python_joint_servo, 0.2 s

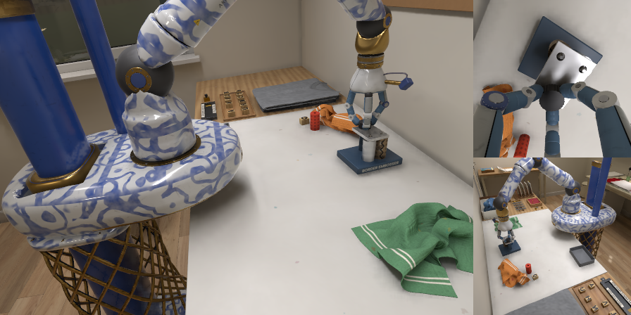R joints 6 47 24 88 -24 50 -159, 577 87 108, 0 -1 -100, -99 -10 0, 25, tips 0 -21 146, 19 9 146, -17 10 146. Torso joints 581. Base. Camera 184 -614 463, 4 87 -49, 98 -12 -13
arm.servo_j([0.112, 0.828, 0.422, 1.540, -0.421, 0.866, -2.776])
arm.gripper.move(0.025)
arm.move_thumb(0.000, -0.021, 0.146)
arm.move_index(0.019, 0.009, 0.146)
arm.move_middle(-0.017, 0.010, 0.146)
torso.move(0.581)
base.move(0.000, 0.000, 0.000)

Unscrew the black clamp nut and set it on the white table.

arm.servo_j([0.184, 0.860, 0.539, 1.544, -0.530, 0.893, -2.979])
arm.gripper.move(0.010)
arm.move_thumb(0.000, -0.005, 0.138)
arm.move_index(-0.004, 0.000, 0.135)
arm.move_middle(0.004, 0.001, 0.135)
